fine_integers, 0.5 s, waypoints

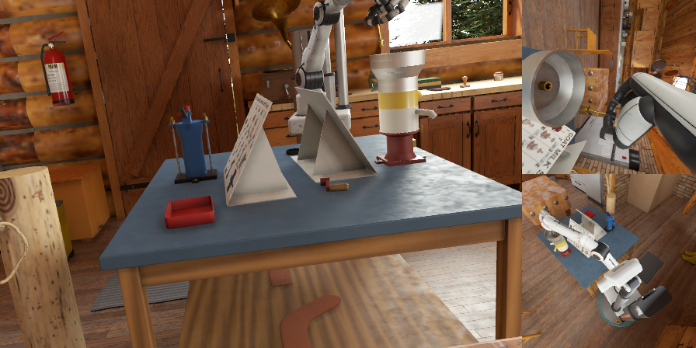R 847 283 1177, 59 -54 -60, 72 69 9, 3, tips 24 48 155, 25 82 157, 9 64 89, -15 61 80, -31 59 72. Base. Camera 2369 185 1097, -95 -20 -23, -18 98 -11
84714,28278,117723,9206,20394,-3440,343,2420,4846,15490,2547,8225,15707,882,6412,8866,-1460,6118,7959,-3113,5927,7236,0,0,0

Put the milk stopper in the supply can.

81512,34059,116455,7664,19926,-4008,0,2549,5887,15026,2747,7274,15257,885,6415,8857,-1495,6167,7923,-3017,5878,7290,16,-18,3
